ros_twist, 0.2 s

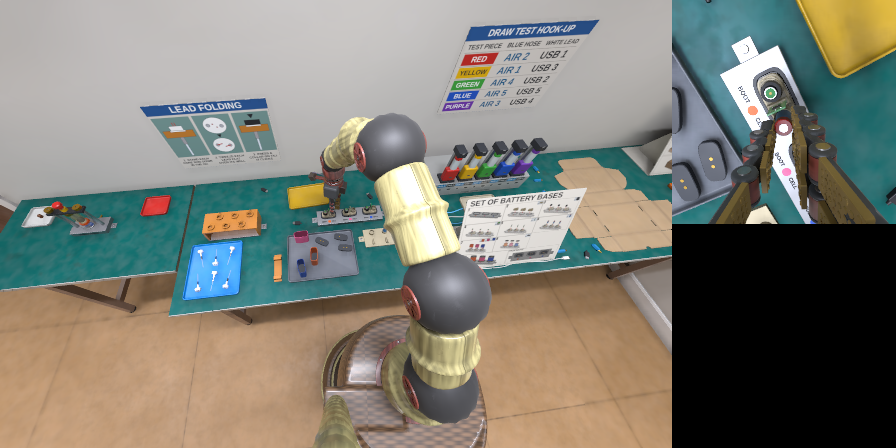R 630 208 73, 0 0 -100, 96 -27 0, 15. Base. Camera 47 195 930, 51 0 -86, 1 -100 0

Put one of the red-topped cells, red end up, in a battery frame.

twist: {linear: {x: 0.000, y: 0.000, z: 0.000}, angular: {x: 0.00, y: 0.00, z: 0.00}}
gripper: {position: 0.025}
cmd_vel: {linear: {x: 0.000, y: 0.000}, angular: {z: 0.00}}
